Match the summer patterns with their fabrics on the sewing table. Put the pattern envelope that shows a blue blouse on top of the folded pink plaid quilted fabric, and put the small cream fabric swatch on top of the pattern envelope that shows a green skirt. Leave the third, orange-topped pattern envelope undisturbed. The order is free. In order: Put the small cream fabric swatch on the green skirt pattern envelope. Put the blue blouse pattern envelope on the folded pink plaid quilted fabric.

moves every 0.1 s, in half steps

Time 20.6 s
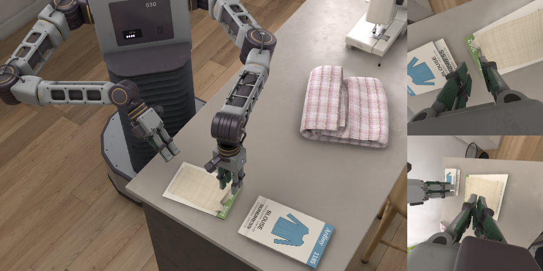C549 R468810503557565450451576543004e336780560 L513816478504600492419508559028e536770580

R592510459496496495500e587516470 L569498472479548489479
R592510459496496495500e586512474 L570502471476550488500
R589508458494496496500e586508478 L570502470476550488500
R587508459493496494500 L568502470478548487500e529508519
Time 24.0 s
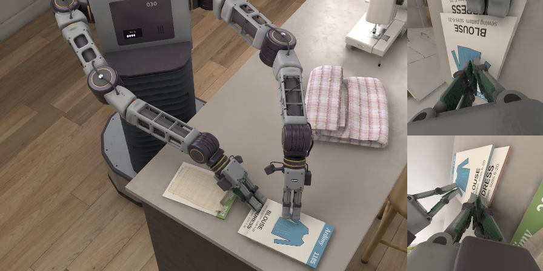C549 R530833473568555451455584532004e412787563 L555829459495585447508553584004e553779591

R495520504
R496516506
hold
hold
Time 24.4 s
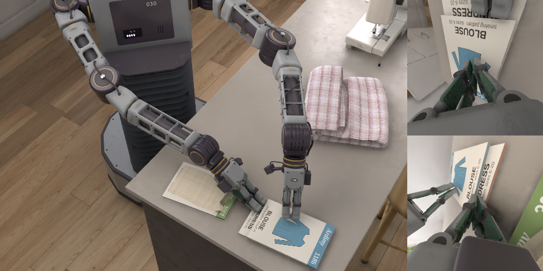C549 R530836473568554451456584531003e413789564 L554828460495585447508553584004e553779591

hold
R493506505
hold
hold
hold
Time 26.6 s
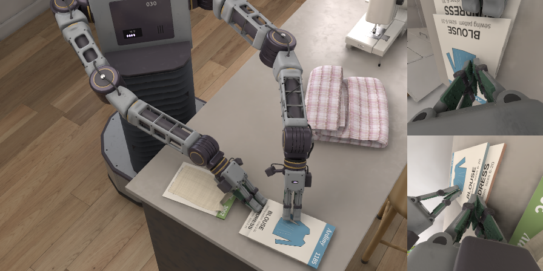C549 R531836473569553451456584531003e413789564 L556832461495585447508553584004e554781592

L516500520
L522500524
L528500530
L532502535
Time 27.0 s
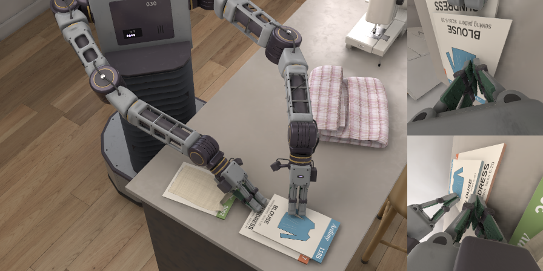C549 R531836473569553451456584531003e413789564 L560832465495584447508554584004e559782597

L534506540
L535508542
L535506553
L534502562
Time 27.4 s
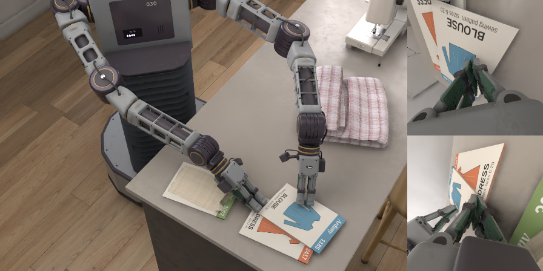C549 R531836473569553451456584531003e413789564 L568834476495584447508554584004e567783606

L536500568
L537500570
L537500570e536490561
R493510505501500502497 L534500568
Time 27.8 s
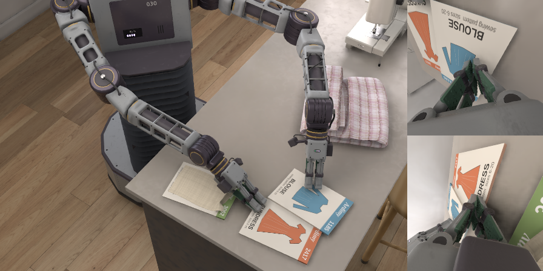C549 R531836473569553451456585531003e413789564 L577834491495584446508554584004e577782621

L528500558
L520500542
L510500522
hold
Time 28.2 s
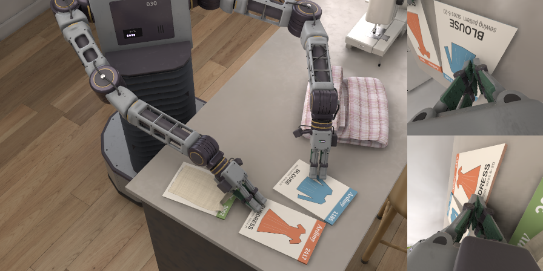C549 R531836473569553450457585530002e413789564 L580834499495584447508554584004e581781630

R493512505503500503504
hold
R493512505
hold
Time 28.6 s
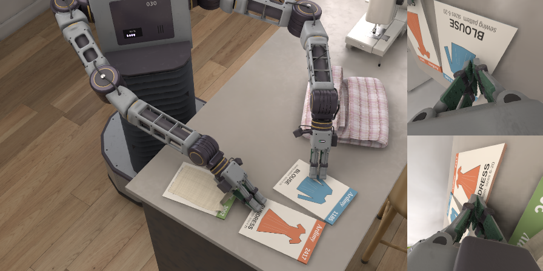C549 R531836473569554451456584531003e413789564 L580834499495585447508553584004e581781630

hold
L484500515504502499500
R495506504 L467502532508502499500
R493486505 L451502546514500497500
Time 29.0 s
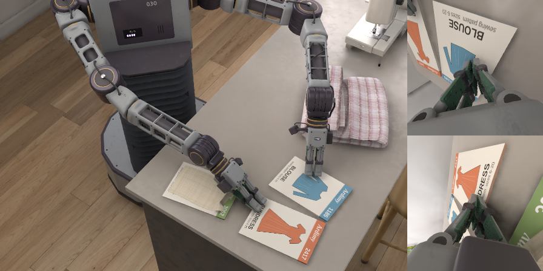C549 R531836473568554451456584531003e413789564 L576834504495587450509550586004e582780632

R493462505501500502540 L439502555518500497500
R486436507501502502540 L431502560519500499500
R477422513501502502540 L430502563519500499500
R458438518503504503540 L434502557515502499500
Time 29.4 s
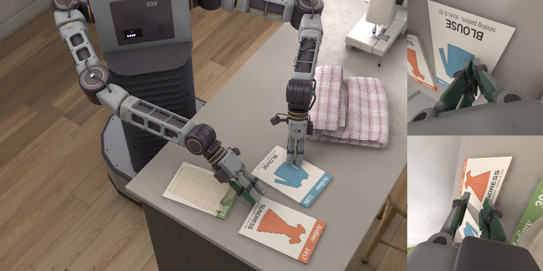C549 R527823474567555450455583532042e406784559 L562834516496592461510539592003e583778637

R442464522505506502535 L443502547512502498500
R433478525506506504500 L443502543511500500500
R421478530507506506500 L436502545511500500500
R412478533507508506500 L432502551511502500500e500496500
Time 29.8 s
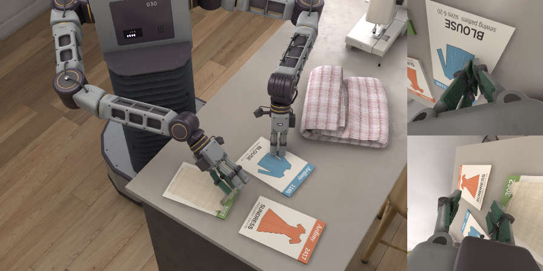C549 R514819479563559450454581538067e387781553 L551834524497594467510533594003e584778639

R406478533509508507500 L426502553511502500500e499498496
R402476535509508507500 L422504555513502500500e499498492
R400476535509510507500 L420504554513502500500e496502484
R398476536510510509500 L417504552513502500500
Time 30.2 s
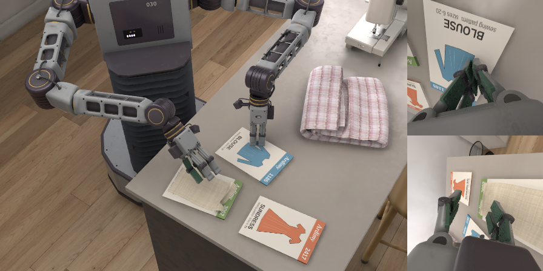C549 R490813487555566449453575546067e366779552 L533834537497597475511525596004e584777639

R401474537510510509500 L415504551511502500500
R401478537510510509500 L415504551510504498500
R400476535509510507500 L414504549510504498500
R400476535509510507500 L412504546509504501500
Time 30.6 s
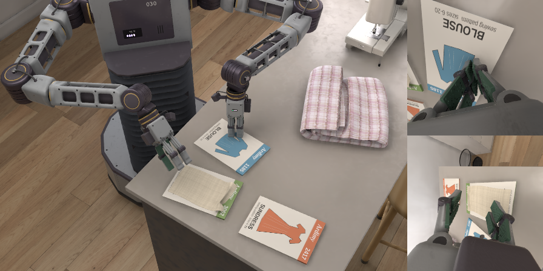C549 R469808495548572449453570554067e348775555 L515834547498598482514519597003e583778635

R400476535510510509500 L412506544509506501500
R400476535510510509500 L412506544508506499500
R400478535509508507500 L415506541508504499500
R398478536509510507500 L420506538508504499500
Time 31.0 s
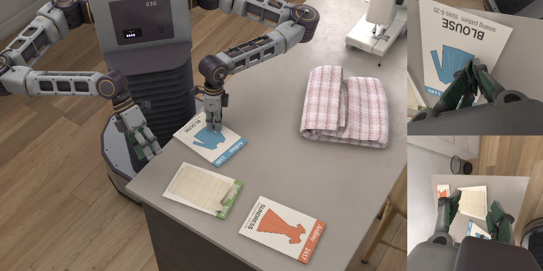C549 R447804502540577450454564562067e331772561 L497834556498599487517513598003e579782625

R399476538510510509500 L435506531506504500500
R401476537510510509500 L451506523e481506467
R403476537510510509500 L471506515503502501500
R401476537510510509500
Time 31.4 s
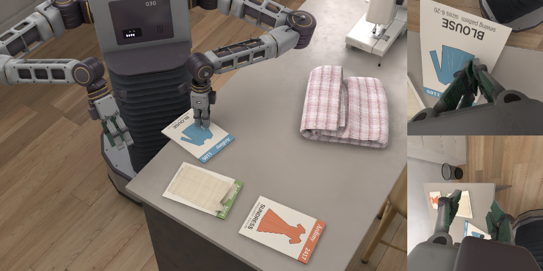C549 R425799510531582453455557569067e316768571 L489834560498599489519511598003e575783619

R406476535509508507500
R413478530509508507500
R428482525508508505500
R449486519506506504500
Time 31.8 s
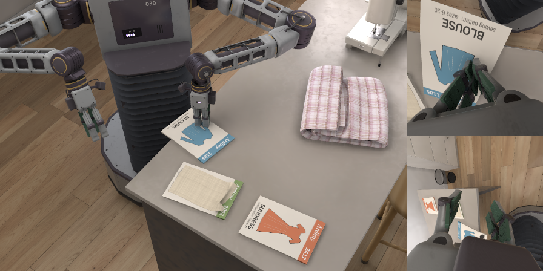C549 R408795516526586456458551575067e304766582 L489834560498599489519511598003e575783619

R474492512
R491496505
R498498501501500502500
hold
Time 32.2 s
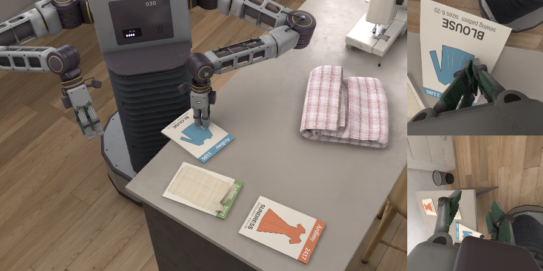C549 R406795517524587456457550575067e303766584 L489834560498599489519511598003e575783619

L498502501
R501496502 L499486503
L497466503500498500540
L484460502490488497540
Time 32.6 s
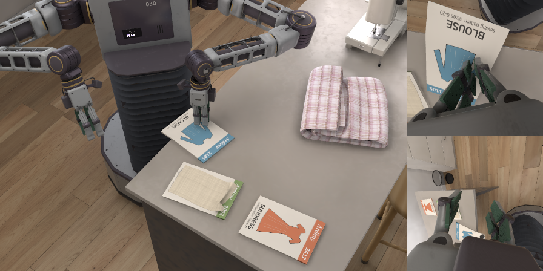C549 R406795517524587456457550575067e303766584 L488830560499599489517511598016e575782618

L467468504479476495540
L456482508471466492528
L448492509466460489500
L447498511464458490500
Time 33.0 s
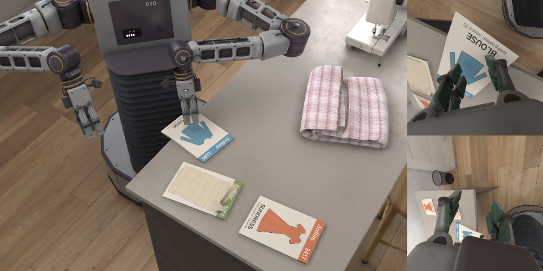C549 R406794517524587456457550575067e303766584 L478827561512594468493533594053e569783609

L450498515464458490500
L460498517469462492500
L468498518474468493500
L474498521476472494500e437482445
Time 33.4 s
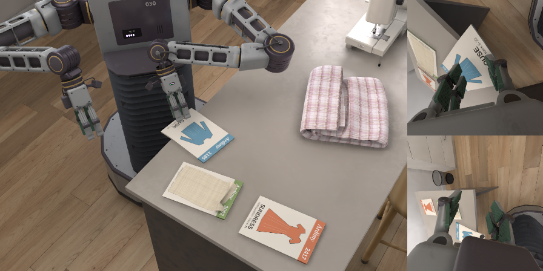C549 R406795517524587456457550575067e303766584 L469827564528584453472554579053e555788595

L475500520478474493500e443436438
L481498518481478494500e440410443
L483498517483478496500e439406450
Re501502497 L484500519485478495500e428414456
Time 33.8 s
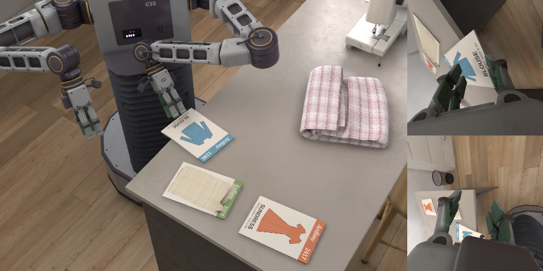C549 R406795517524587456457550575067e303766584 L465827568539575447463566566053e541772582

L482504522483476494500e408416460
Re503494501 L481508522479472495500e393420465
L485518518482476496500e400434478
L496536508490486497500e432450489
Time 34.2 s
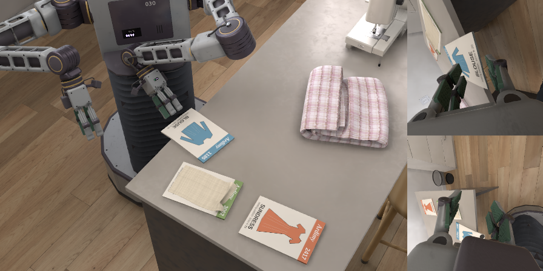C549 R405794517524587456457550575067e303765584 L461831572554564445456577546053e519754574

L509544496e457460499
L517532487e481458505
L522512479e500454511
L525504476e513458512
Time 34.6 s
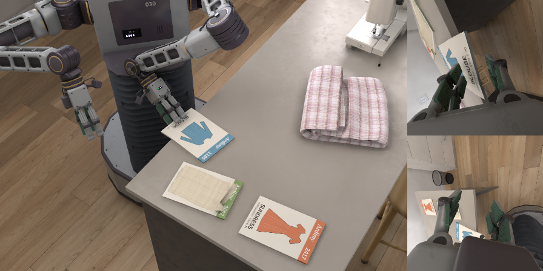C549 R406795517524587457457550575067e303765584 L465838568554564445456577545053e513745575

L524498478501500502500e517472511
hold
L504496500
hold
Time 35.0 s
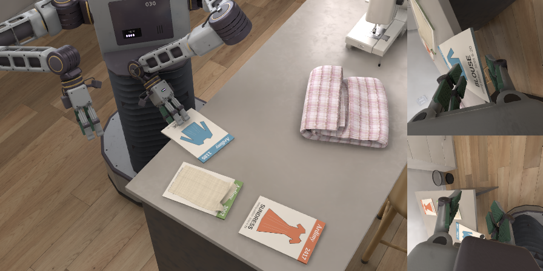C549 R406795517524587456457550575067e303765584 L467838565554564445455577546053e515741576

hold
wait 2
L504500500
hold
hold
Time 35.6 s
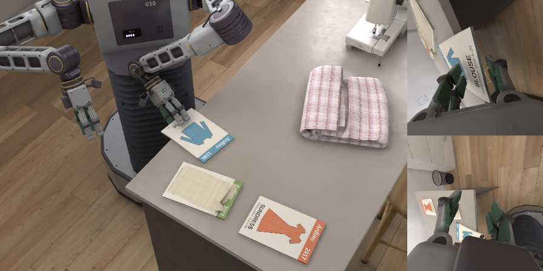C549 R406795517524587456457550575067e303765584 L468838565554564445455577546053e515741577

L503498501
hold
hold
L501498502500500500460
L501498502500500500460
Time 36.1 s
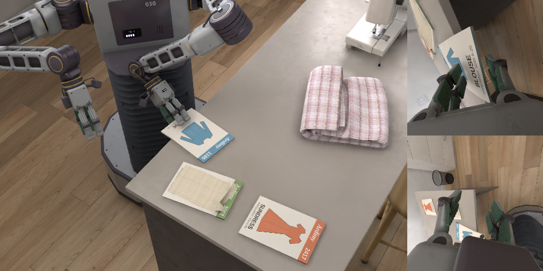C549 R406795517524587456457550575067e303765584 L468838565554564445455577546050e515741577

L501498502500500500460
L501498502500500500460
L501496502500500500490
L501502504501500502494
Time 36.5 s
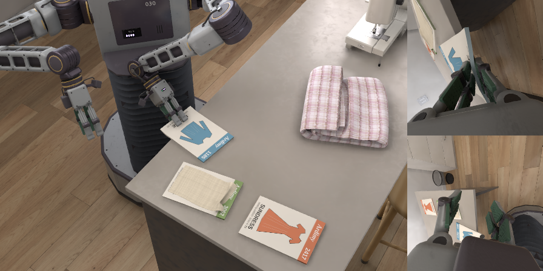C549 R405794517524587456457550575067e303765584 L468837565554564445455577546016e515741577

L504504500501500502494
L504500500500500500491
L503502503500500500495
L503504501501500502500
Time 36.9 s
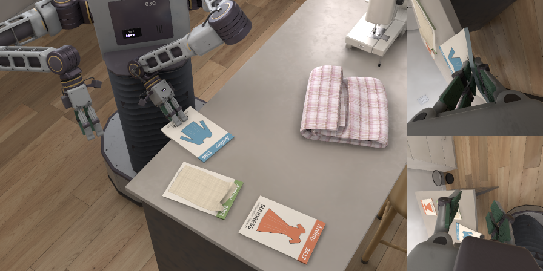C549 R405795517524587456457550575067e303765584 L468837565554563445456577545008e515741577

hold
hold
L507496497
L515478490
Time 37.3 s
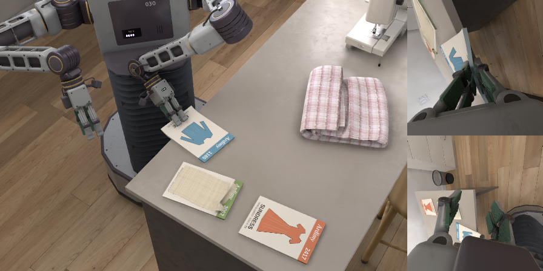C549 R406795517524587456457550575067e303765584 L468836565554564445455577545007e516741577

L525454480
L532432471
L537418469501500502490
L544410469501500502500e574444555
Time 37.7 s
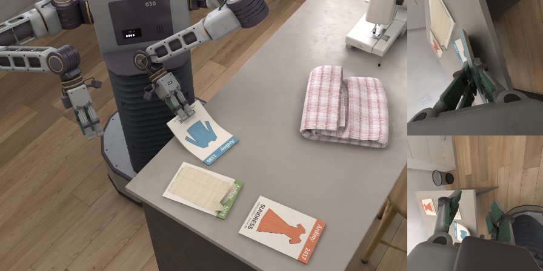C549 R406795517524587456457550575067e303765584 L476821558553565446454576546005e528732584

L546408470503502503500e580448566
L550408473508504505500e590462575
L553410476512504508500e594476580
L555410477510504509500e588488582
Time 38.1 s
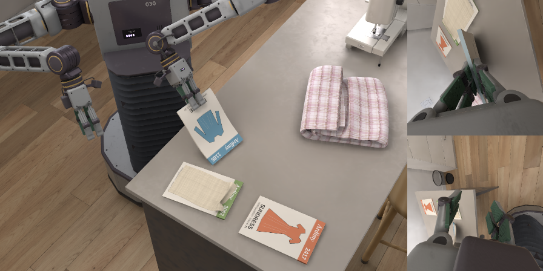C549 R406794517524587456457550575067e303765584 L487801552547572449452570553005e548723601

L554410480510506509500e577496580
L554412480510506509500e567504575
L557416481510504509500e558510570
L563426487512504508500
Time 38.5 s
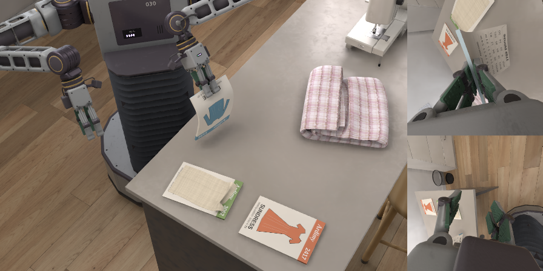C549 R406795517524587456457550575067e303765584 L497785548541578452449563559005e563723618

L572436492509502507500
L578450498505494502500
L587460504502486499500e533520548
L592472511499484498500e532524550
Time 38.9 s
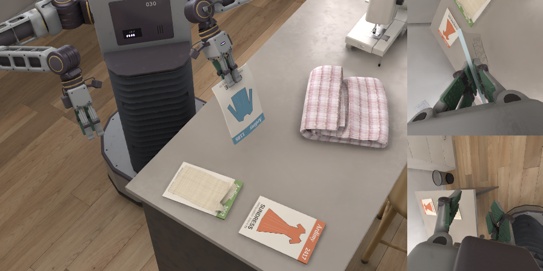C549 R406794517524587456457550575067e303765584 L517773547540581458444558559005e573729631

L598480517497482497500e534536551
L603488519497482497500e532542552
L606490520499480496500
L604492521499480496500
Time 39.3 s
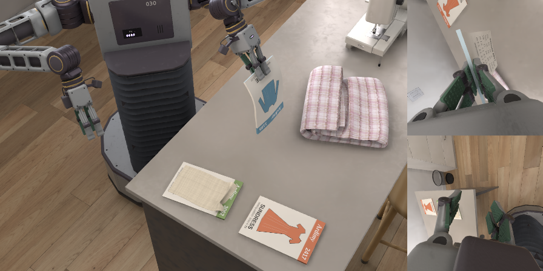C549 R406794517524587456457550575067e303765584 L540771551546580462438560551005e581738644

L604492521497480497500
L604490521497482497500
L606490520498482494500
L604490521498480494500
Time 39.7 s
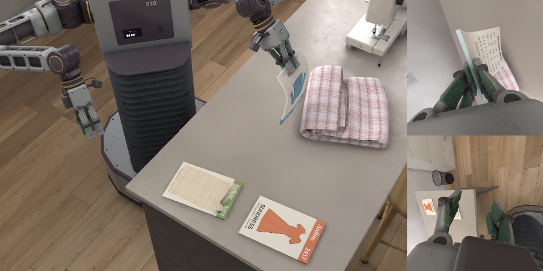C549 R406794517524587456457550575067e303765584 L563770556552579468433561542005e585750655

L604490521496480495500
L603490519496480495500
L604490521499480496500
L604492521499482496500
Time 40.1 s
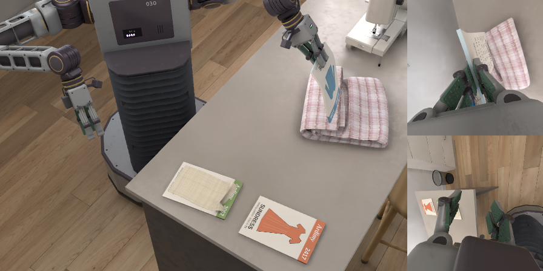C549 R406794517524587456457550575067e303765584 L587769560557578475429562532005e586759662

L603494519496482495500
L603498519495484493500
L603500519496486491500
L603502519496486489500
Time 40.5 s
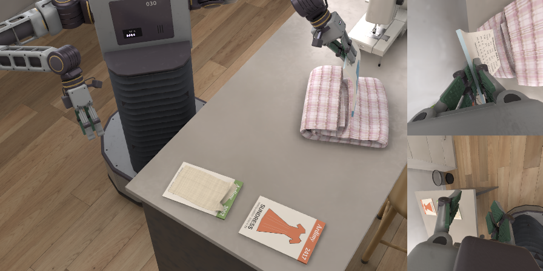C549 R406794517524587456457550575067e303765584 L610770564563575480428566524005e586764668

L600506516496486489500
Re500500496 L589510516496486489500e500518506
L563518515496488491500e498518507
Re500500496 L524528512e499520509
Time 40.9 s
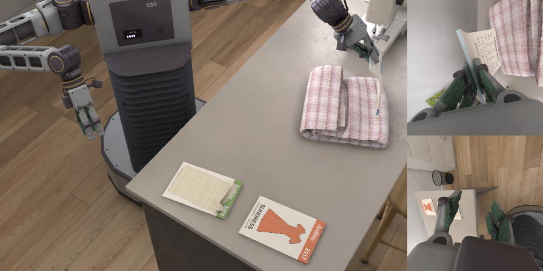C549 R406794517524587456457550575067e303765584 L627774568568572485430570516005e586769670

L487536511e496522517
L459546511e496522518
L447550511497498499500e496520517
L443552513e496518512
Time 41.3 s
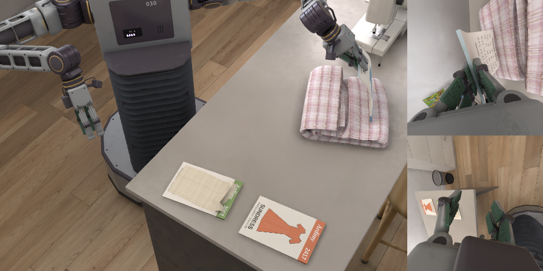C549 R406795517524587456457550575067e303764584 L618785570569571484431571515005e585774675

L441546514e497508514
L441546514
L445546514
L453542511499500498500
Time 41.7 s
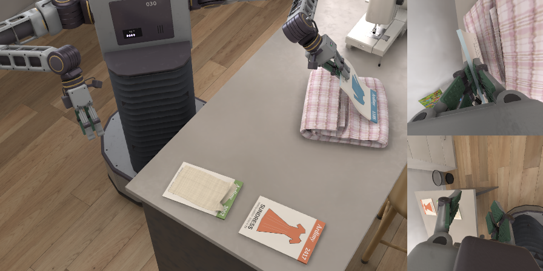C549 R406794517524587456457550575067e303764584 L608795573569571484431571515005e584777679

L457542512
L463540510499500496500
L467538508498498494500e501488504
L467540508500498494500e503482497
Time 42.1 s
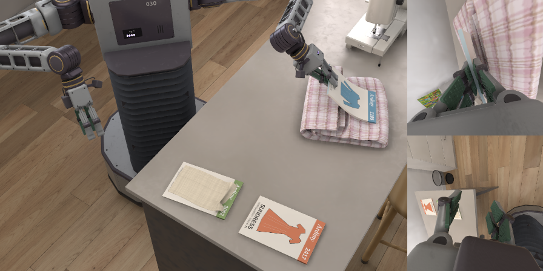C549 R406794517524587456457550575067e303764584 L599806575572568484434573514005e584777681

L467540508500500494500e502486495
L469540507498500494500
L469540509499500496500
L471538509499500496500
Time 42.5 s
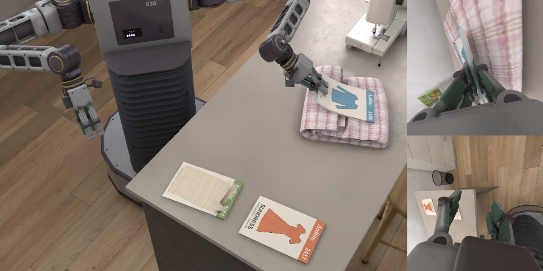C549 R406794517524587456457550575067e303764584 L592816576574565484436576514005e584775680

L479526506499500496500e505484490
L488510502
hold
L499496503
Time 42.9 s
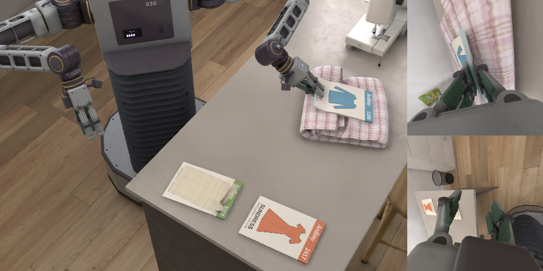C549 R406794517524587456457550575067e303764584 L590818576575564483437577514005e584773679

hold
L499498503500500500523
hold
L498496501
